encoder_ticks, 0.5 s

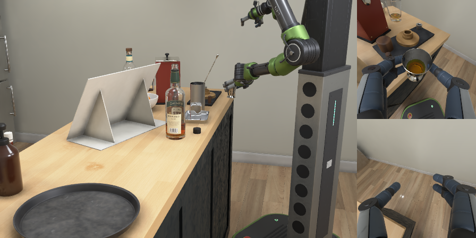R joints 23 3 134 31 -77 90, 570 -392 1287, 70 -47 -54, -57 -82 -1, 67, tips 0 -43 145, 12 42 146, -12 42 146. L joints -10 -44 118 74 -51 18, 324 74 1018, 81 -30 -50, -34 -94 1, 44, tips 0 31 145, 12 -32 146, -12 -28 146. Torso joints 814. Base. Camera -970 1736 1491, 68 -67 -29, -71 -71 -1
2311,2080,3571,2404,1174,3071,67,0,-43,145,12,42,146,-12,42,146,1932,1549,3391,2888,1468,2250,44,0,31,145,12,-32,146,-12,-28,146,814,0,0,2048

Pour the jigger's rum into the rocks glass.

2310,2078,3575,2403,1173,3071,68,0,-43,145,12,42,146,-12,42,146,1937,1546,3392,2891,1464,2245,29,0,21,143,12,-22,144,-12,-20,144,814,69,-117,1961
